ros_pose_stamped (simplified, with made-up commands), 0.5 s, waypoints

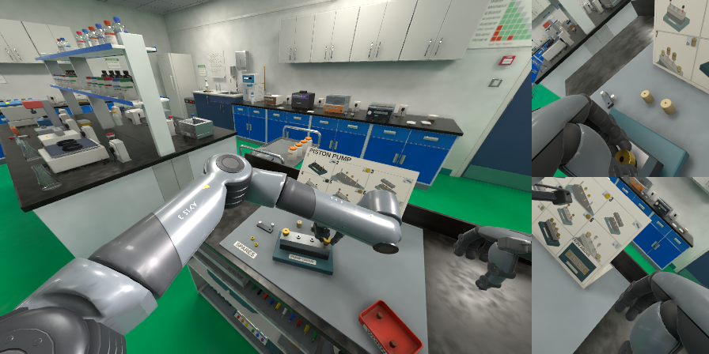R 515 -281 225, 0 0 -100, 100 0 0, 57, tips 17 10 124, 27 83 125, 6 84 125, -16 84 121. L 571 11 112, 0 -2 -100, -28 -96 1, 14, tips 18 -27 124, 24 -58 125, 6 -58 124, -14 -43 57. Base. Camera 133 36 584, 78 34 -52, 40 -92 0
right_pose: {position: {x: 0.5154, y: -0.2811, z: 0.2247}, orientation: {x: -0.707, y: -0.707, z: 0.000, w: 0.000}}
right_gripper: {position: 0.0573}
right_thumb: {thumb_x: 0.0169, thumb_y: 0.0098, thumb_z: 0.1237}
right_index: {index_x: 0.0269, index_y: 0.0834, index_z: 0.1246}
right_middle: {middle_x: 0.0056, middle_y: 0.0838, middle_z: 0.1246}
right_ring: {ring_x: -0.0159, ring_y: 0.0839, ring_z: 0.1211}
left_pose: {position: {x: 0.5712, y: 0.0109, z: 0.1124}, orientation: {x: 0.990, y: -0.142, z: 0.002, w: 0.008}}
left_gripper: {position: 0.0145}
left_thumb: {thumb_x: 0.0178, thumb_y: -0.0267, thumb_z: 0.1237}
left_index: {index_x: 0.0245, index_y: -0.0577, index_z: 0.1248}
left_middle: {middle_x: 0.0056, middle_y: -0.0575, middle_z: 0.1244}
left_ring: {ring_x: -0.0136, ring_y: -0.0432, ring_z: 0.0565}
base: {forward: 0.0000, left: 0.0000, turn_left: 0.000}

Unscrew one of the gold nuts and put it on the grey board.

right_pose: {position: {x: 0.5149, y: -0.2812, z: 0.2247}, orientation: {x: -0.707, y: -0.707, z: 0.000, w: 0.000}}
right_thumb: {thumb_x: 0.0170, thumb_y: 0.0096, thumb_z: 0.1237}
right_index: {index_x: 0.0270, index_y: 0.0837, index_z: 0.1246}
right_middle: {middle_x: 0.0056, middle_y: 0.0834, middle_z: 0.1246}
right_ring: {ring_x: -0.0160, ring_y: 0.0835, ring_z: 0.1211}
left_pose: {position: {x: 0.5709, y: 0.0108, z: 0.1160}, orientation: {x: 0.999, y: -0.049, z: 0.004, w: 0.007}}
left_gripper: {position: 0.0002}
left_thumb: {thumb_x: 0.0178, thumb_y: -0.0412, thumb_z: 0.1202}
left_index: {index_x: 0.0239, index_y: -0.0512, index_z: 0.1223}
left_middle: {middle_x: 0.0056, middle_y: -0.0491, middle_z: 0.1210}
left_ring: {ring_x: -0.0135, ring_y: -0.0428, ring_z: 0.0565}
